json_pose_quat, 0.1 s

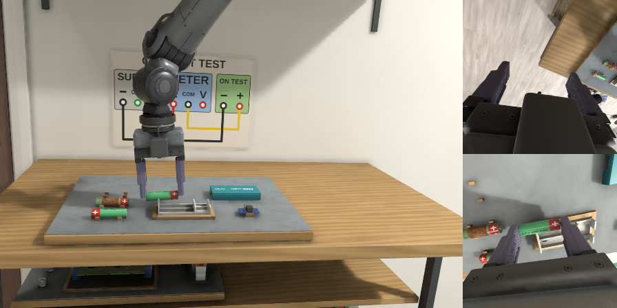R 308 -431 862, -2 -7 -100, -26 -96 7, 64. L 391 -34 1080, 0 0 -100, 0 -100 0, 94. Base. Camera -492 -211 1145, 88 -41 -24, -41 -91 6
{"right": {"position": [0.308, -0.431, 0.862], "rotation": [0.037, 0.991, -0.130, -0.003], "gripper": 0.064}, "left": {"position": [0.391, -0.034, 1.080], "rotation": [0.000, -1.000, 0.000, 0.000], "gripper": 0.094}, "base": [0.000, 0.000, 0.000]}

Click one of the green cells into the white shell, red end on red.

{"right": {"position": [0.308, -0.432, 0.874], "rotation": [0.037, 0.991, -0.130, -0.002], "gripper": 0.053}}
